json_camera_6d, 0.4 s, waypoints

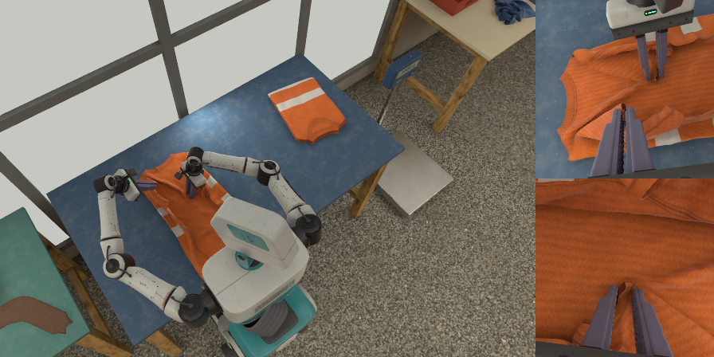R -349 71 1862, -22 62 75, -61 -69 39, 21. L -485 31 1733, 40 4 92, 61 74 -30, 4. Base. Camera 1684, 3 -49 -87
{"right": {"position": [-0.349, 0.071, 1.862], "rotation": [-0.760, 0.371, -0.534, -0.610, -0.691, 0.389], "gripper": 0.021}, "left": {"position": [-0.485, 0.031, 1.733], "rotation": [0.687, -0.675, -0.269, 0.607, 0.736, -0.299], "gripper": 0.004}, "base": [0.000, 0.000, 0.000]}

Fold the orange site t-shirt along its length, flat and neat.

{"right": {"position": [-0.351, 0.068, 1.864], "rotation": [-0.760, 0.371, -0.533, -0.610, -0.691, 0.389], "gripper": 0.013}, "left": {"position": [-0.486, 0.031, 1.733], "rotation": [0.687, -0.675, -0.269, 0.607, 0.737, -0.299], "gripper": 0.006}, "base": [0.000, 0.000, 0.000]}
